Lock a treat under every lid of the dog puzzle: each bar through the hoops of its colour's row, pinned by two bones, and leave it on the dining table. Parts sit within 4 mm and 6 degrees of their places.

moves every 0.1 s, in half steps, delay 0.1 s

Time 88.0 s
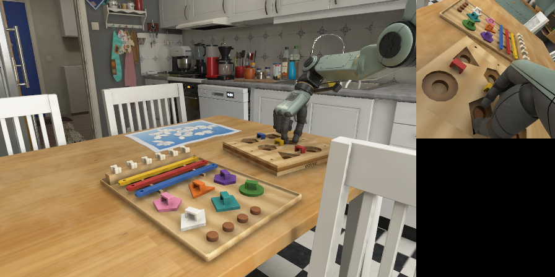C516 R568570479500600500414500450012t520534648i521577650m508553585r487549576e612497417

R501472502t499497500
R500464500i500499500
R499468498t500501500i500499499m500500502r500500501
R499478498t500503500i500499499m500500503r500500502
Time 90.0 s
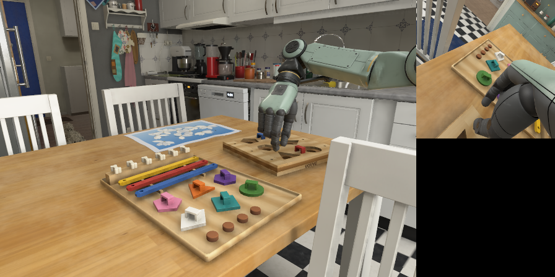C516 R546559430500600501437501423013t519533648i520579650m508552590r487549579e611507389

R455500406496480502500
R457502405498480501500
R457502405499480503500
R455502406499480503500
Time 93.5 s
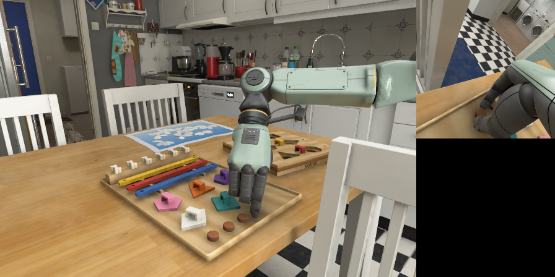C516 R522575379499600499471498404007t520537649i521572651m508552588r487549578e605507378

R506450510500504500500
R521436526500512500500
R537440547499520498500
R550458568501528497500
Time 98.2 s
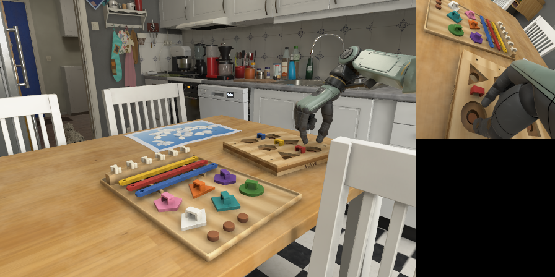C516 R579563459500600500401500486013t519534649i520578651m508553588r487549578e622508384

hold
R500500500
hold
hold
R487490484500494500500t500499500
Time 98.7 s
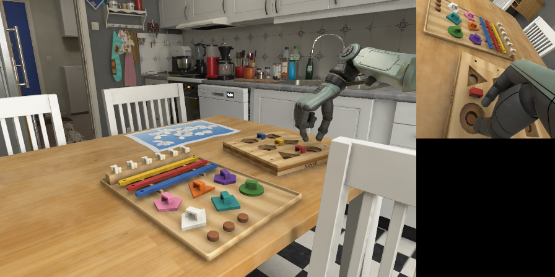C516 R579562459500600500401500486012t519534649i521578650m508553590r487549579e622508384

R472480464500488500500
R457482442500480500500
R445490425500472500500
R440496417498470501500
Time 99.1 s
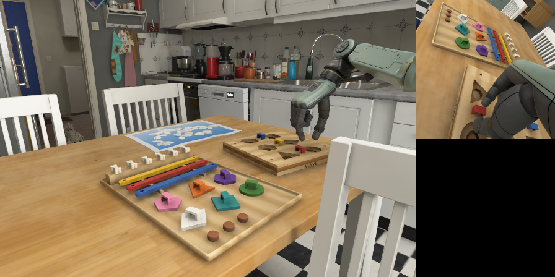C516 R572559450500600500403500475013t519534649i521578650m508553590r487549579e622508380

R438500418498470501500
R439500419499470503500
R438500418499470503500
R438500418499470503500
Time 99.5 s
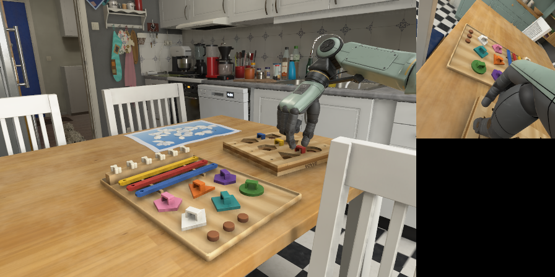C516 R558559431500600500412500453013t519534649i521578650m508553590r487549579e622509374

R437502416498470501500
R437502416498470501500
R438502418497468503500
R438502418497468503500
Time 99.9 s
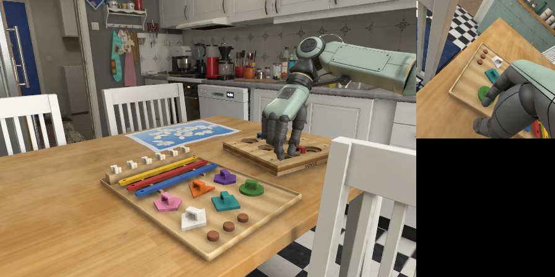C516 R545559412501600501425501433013t519534649i521578650m508553590r487549579e622509373

R438500418499470503500
R438500418498470501500
R438502418496470502500
R436504418497470503500
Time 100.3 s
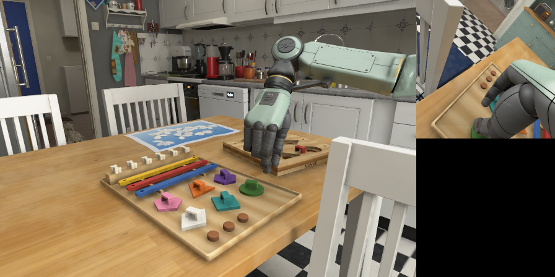C516 R529560391501600500446500416013t519534649i521578650m508553590r487549579e615508376

R437508420497470503500
R443518424498472501500
R449528434498476501500
R465534456497484503500
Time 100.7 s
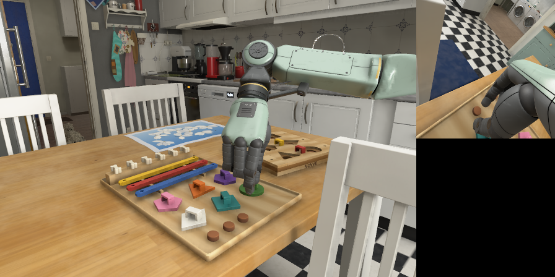C516 R517564375501600500465500406013t519534649i521578650m508553590r487549579e604507378

R483532479499492503500
R494520492498498501500
R497506499
hold
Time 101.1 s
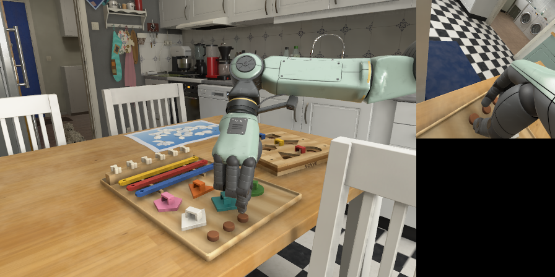C516 R515568372500600499469499405013t519534649i521578650m508553590r487549579e601506378

hold
hold
hold
R501498502
hold
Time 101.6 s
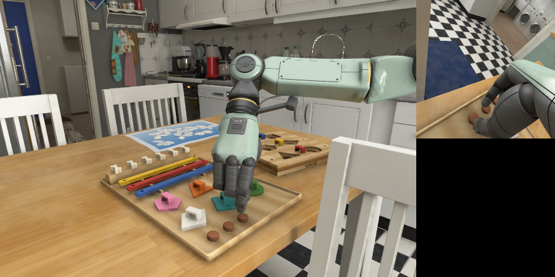C516 R514568372500600499468499405013t519534649i521578650m508553590r487549579e601506378

hold
hold
R500512500
R501524502
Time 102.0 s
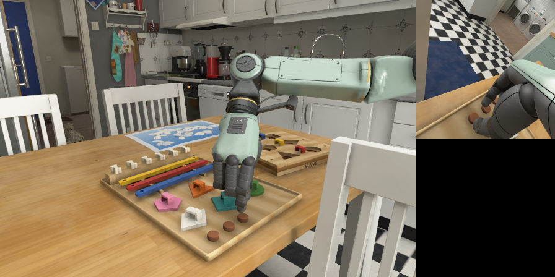C516 R514568372500600499468499405013t519534649i521578650m508553590r487549579e601506378

R501526502
R500522500
R500520500
R499516498
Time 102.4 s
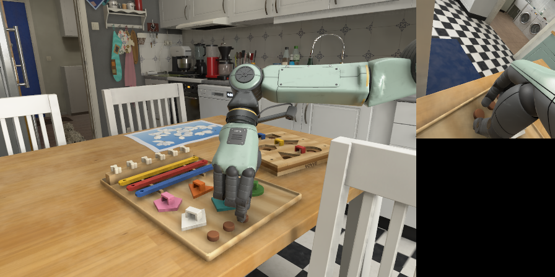C516 R514574372500600499468499405013t519534649i521578650m508553590r487549579e601506378

R499510498
hold
hold
Rt500504500i500498501
Rt500506500i500497501
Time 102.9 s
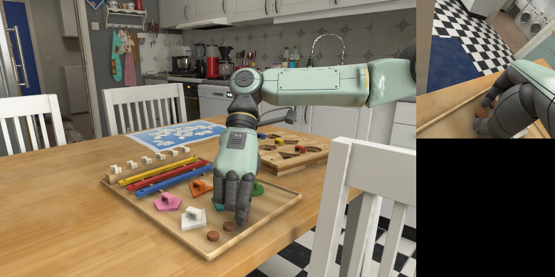C516 R514575372500600499468499405013t520533649i521578650m508553590r487549579e600506378

Ri501495500
Rt500506500i501493500
Rt500505500i501492500
Rt500503499i500496499m500500499
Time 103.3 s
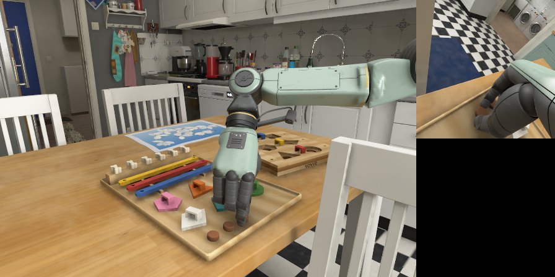C516 R514575372500600499468499405006t520539650i521574652m507553590r487549579e600506378

R501502502m500500498r500500498
Rm500500497
Rm500500497r500500497
Rm500500497
hold
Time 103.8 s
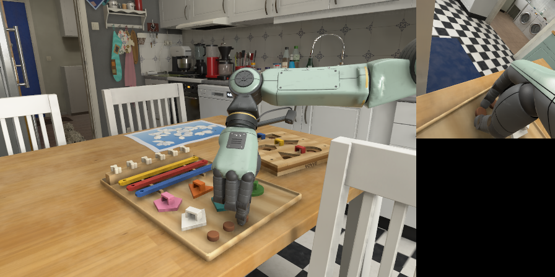C516 R514575372500600499468499405006t520538649i521574651m508553587r487549576e600506378

hold
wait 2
R501490502
R501470502
R503450512500506500500
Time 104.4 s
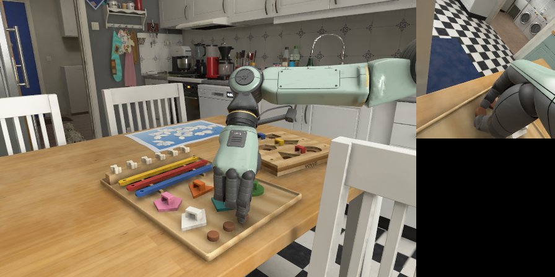C516 R514572372500600499468499405006t520538649i521574651m508553585r487549576e601506378

R507434534500516500500
R511440563500526500500
R516460586500536500500
R518478601500542500500
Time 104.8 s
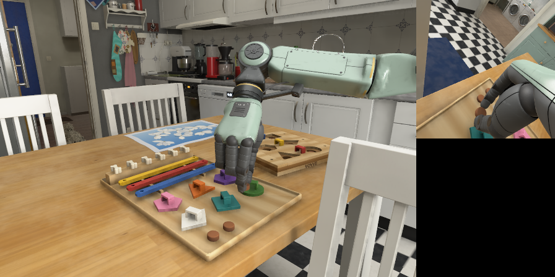C516 R516561382499600499454499411006t520538649i521574651m508553585r487549576e604507379

R518492605501544497500
R519500605501544497500
R520502606502544499500
R518500607502544499500
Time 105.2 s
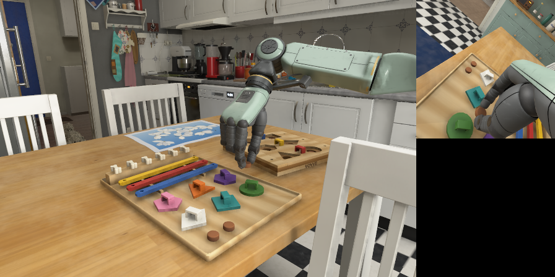C516 R520559405499600498428498431006t520538649i521574651m508553585r487549576e609507381

R518500607502544499500
R519502609504544498500
R521502608504544498500
R520502606502546499500
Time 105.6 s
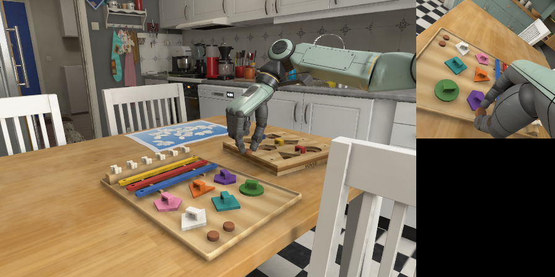C516 R525559429499600499409499459006t520538649i521574651m508553585r487549576e610507384

R520500606502546499500
R518500607502544499500
R518502607502544499500
R519502609504544498500
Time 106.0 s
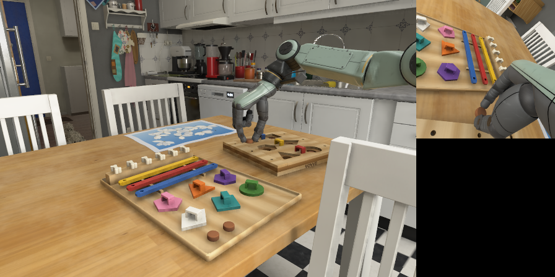C516 R529559452499600499400499492006t520538649i521574651m508553585r487549576e609506390

R520502606504544498500
R519506605502544499500
R517514599502542499500
R513522579502534499500
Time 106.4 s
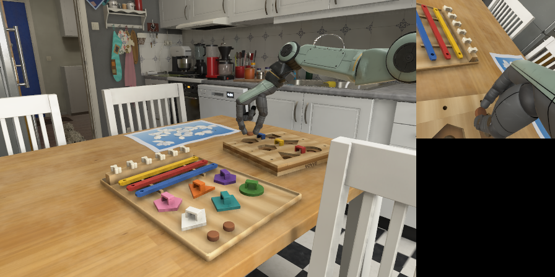C516 R533560476500600499403500525006t520538649i521574651m508553585r487549576e608504398

R508532546502520499500
R505538522504510498500
R501538508
R498528501
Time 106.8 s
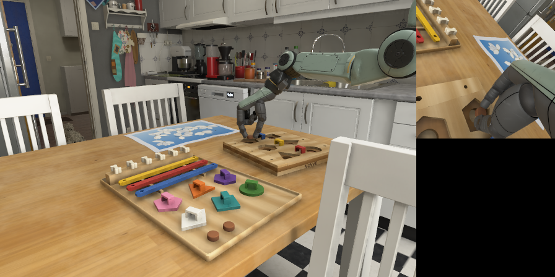C516 R535567485500600499408500538006t520538649i521574651m508553585r487549576e606502403

hold
R500502500
hold
hold
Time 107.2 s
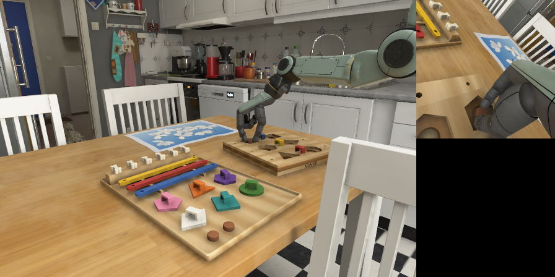C516 R535570485500600500408500538006t520538649i521574651m508553585r487549576e606502403

hold
Rt500502499i500498499
Rt500501500i500499500
Rt500499500i500501500
hold
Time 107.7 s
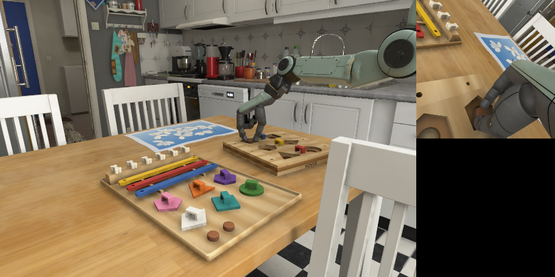C516 R535570485500600500408500538007t519538649i521574650m508553585r487549576e606502403

Rt500499500i500501500
Rt500499500i499502500
Rt500497500i499504500
Ri499504500m500500501
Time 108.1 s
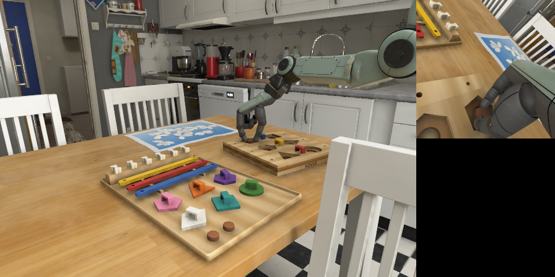C516 R535570485500600500408500538008t519536649i521575651m508553585r487549576e606502403

Rm500500502r500500502
Ri500501500
R503498501
R501482502
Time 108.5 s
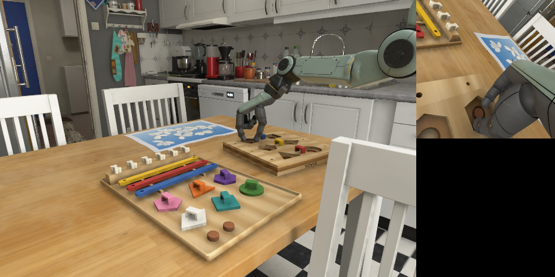C516 R535570485500600500408500538012t520535649i521578651m508553587r487549578e606502403

R500468500
R499466498m500500501r500500501
R499472498m500500502
R500484500t500501500r500500501
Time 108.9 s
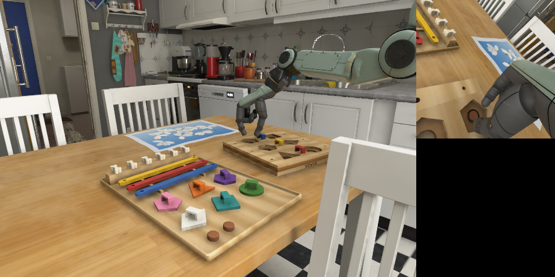C516 R535564485500600500408500538013t519534649i521578651m508553588r487549578e606502403

R500496500r500500501
hold
Ri500499500
R498498496t500499500i500500499m500500501
R495488478500492500500
